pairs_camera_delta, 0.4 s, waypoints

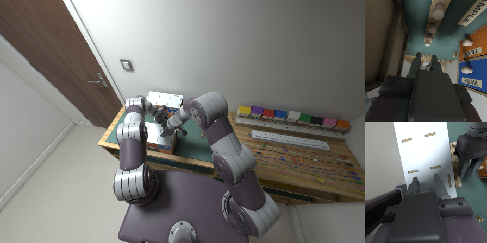R -121 70 783, -49 41 77, 21 -80 56, 40. L -94 10 947, 69 53 49, 19 -79 58, 27. Base. Camera 873, 0 -59 -81

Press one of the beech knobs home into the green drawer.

R: position x=-1 y=-1 z=+1 | L: position x=-1 y=+0 z=+1 | base forward=-1 left=+97 turn_left=+0.0
